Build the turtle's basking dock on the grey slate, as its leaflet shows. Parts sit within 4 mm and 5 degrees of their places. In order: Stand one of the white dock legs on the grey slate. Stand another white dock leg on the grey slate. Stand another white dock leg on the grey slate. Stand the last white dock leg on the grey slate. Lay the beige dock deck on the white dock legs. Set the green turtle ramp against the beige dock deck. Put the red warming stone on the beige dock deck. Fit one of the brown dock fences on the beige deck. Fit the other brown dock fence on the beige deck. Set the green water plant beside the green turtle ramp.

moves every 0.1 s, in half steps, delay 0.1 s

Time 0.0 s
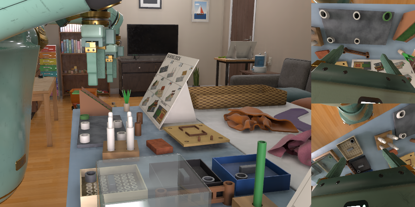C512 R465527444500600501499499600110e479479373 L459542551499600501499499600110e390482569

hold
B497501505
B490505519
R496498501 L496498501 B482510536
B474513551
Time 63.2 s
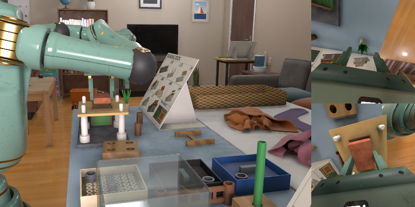C512 R455555519500600501402500480056e489520460 L466561618499600500481500598066e395499613

R500514498
R500514500
R500512500
R498506500
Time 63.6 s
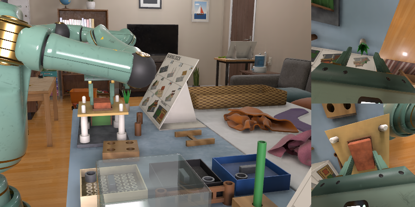C512 R455559519500600501402500480056e489523459 L466561618499600500481500598066e395499613

hold
R498500498500500500500
hold
hold
R498502500500500500514
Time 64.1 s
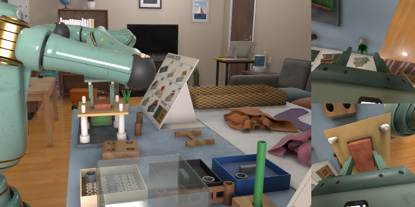C512 R455559519500600501402501480056e489523458 L466561618499600500481500598066e395499613

hold
hold
hold
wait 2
R500480500
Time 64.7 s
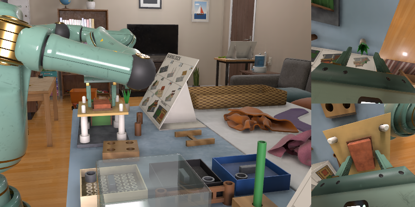C512 R455560519500600501402501480070e489524459 L466561618499600500481500598066e395499613

R502458502
R511442516500498500500
R523440537500496500500
R540454567500496500500
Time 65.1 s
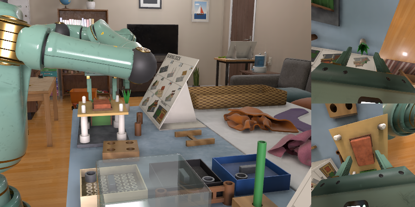C512 R456552521500600501402501479070e490518460 L466561618499600500481500598066e395499613

R554472588500494500500
R562488600500494498500e482460560
R565496604502494498483
R565506604502492498500
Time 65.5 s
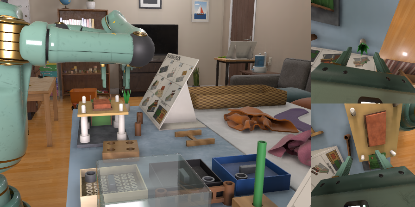C512 R467545538500600500403500475070e488509471 L466561618499600500481500598066e395499613

R562518600502492498500
R554546588502494498500
R545574572502496498500
R530596545
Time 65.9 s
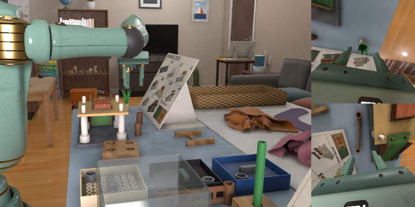C512 R480550559499600500405499470053e479506488 L466561618499600500481500598066e395499613

R514602521503498496500
R505582507
R502554502
R500526500
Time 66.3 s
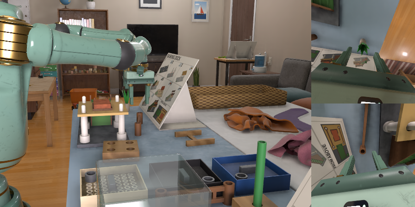C512 R484569566499600501405499469053e473516494 L466561618499600500481500598066e395499613

hold
hold
R498500500
R498502500
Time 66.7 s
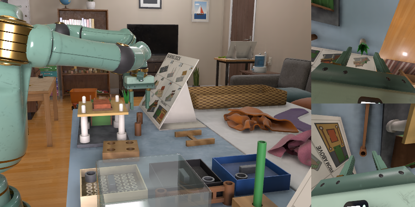C512 R484572566500600501405500469053e473518494 L466561618499600500481500598066e395499613

R498514500
R500528500
R500542500
R500548500
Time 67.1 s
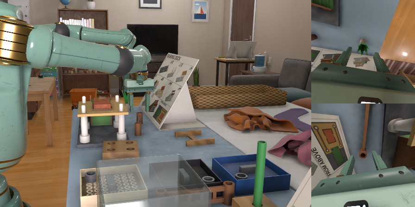C512 R485577566500600501405500469053e472520494 L466561618499600500481500598066e395499613

R498542500
R498528500
R498514498
hold
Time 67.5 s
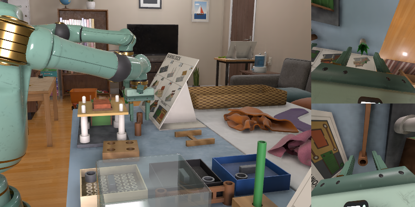C512 R484585566500600501405500469053e470524495 L466561618499600500481500598066e395499613

R500500500502500500500
hold
R500498500500500500460
R500498498500500500460
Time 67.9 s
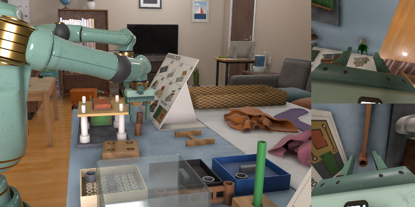C512 R485585566499600502405500469053e470525494 L466561618499600500481500598066e395499613

R498498498500500500460
R498500500500500500477
hold
hold
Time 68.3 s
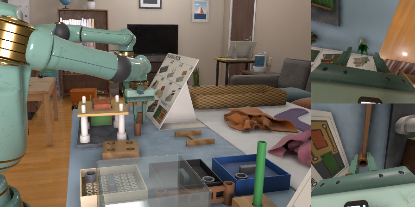C512 R484585566500600502405500469022e470525494 L466561618499600500481500598066e395499613

hold
hold
R500478498
R500454498
R500426500
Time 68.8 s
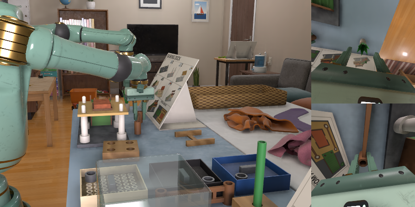C512 R485582566500600502405500469022e471524494 L466561618499600500481500598066e395499613

R498412500
R498410498
R498424498
R500456500
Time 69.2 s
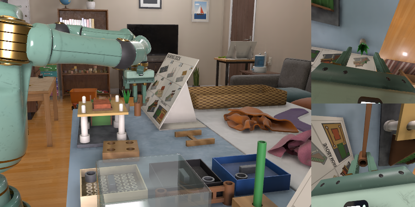C512 R484565566500600502405500469022e474515493 L466561618499600500481500598066e395499613

R498484500
hold
hold
R496476497
